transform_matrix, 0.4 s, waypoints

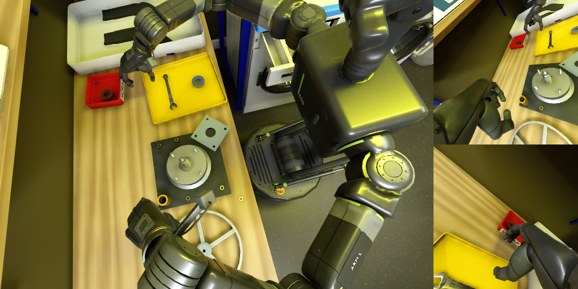R 613 -292 98, 3 0 -100, 100 -3 3, 64, tips 15 7 124, 24 86 126, 6 86 125, -10 40 66, -21 39 60. L 565 197 214, 0 1 -100, -70 72 0, 9, tips 17 -30 106, 18 -64 108, 6 -43 74, -10 -40 66, -21 -39 60. Base. Camera 412 222 710, -2 -31 -95, -97 23 -6
right matrix: 0.026 0.999 0.032 0.613 1.000 -0.026 -0.005 -0.292 -0.004 0.032 -0.999 0.098; gripper: 0.064; thumb: 0.015 0.007 0.124; index: 0.024 0.086 0.126; middle: 0.006 0.086 0.125; ring: -0.010 0.040 0.066; little: -0.021 0.039 0.060
left matrix: -0.717 -0.697 0.002 0.565 -0.697 0.717 0.006 0.197 -0.005 0.003 -1.000 0.214; gripper: 0.009; thumb: 0.017 -0.030 0.106; index: 0.018 -0.064 0.108; middle: 0.006 -0.043 0.074; ring: -0.010 -0.040 0.066; little: -0.021 -0.039 0.060
base: 0.000 0.000 0.000

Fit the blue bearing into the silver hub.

right matrix: 0.012 1.000 0.016 0.600 1.000 -0.012 0.002 -0.289 0.002 0.016 -1.000 0.097; index: 0.024 0.087 0.126; middle: 0.007 0.087 0.125; little: -0.021 0.039 0.059
left matrix: -0.717 -0.697 0.002 0.565 -0.697 0.717 0.004 0.197 -0.004 0.002 -1.000 0.214; index: 0.017 -0.064 0.108
